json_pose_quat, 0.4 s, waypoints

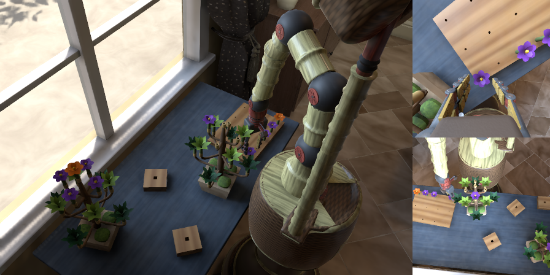R 329 -190 104, -1 1 -100, -53 -85 0, 60. Base. Camera -83 839 1390, 36 -56 -75, -82 -56 3
{"arm": {"position": [0.329, -0.190, 0.104], "rotation": [0.003, -0.961, 0.275, 0.006], "gripper": 0.060}, "base": [0.000, 0.000, 0.000]}

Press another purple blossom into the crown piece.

{"arm": {"position": [0.328, -0.190, 0.076], "rotation": [0.000, -0.962, 0.272, 0.003]}}
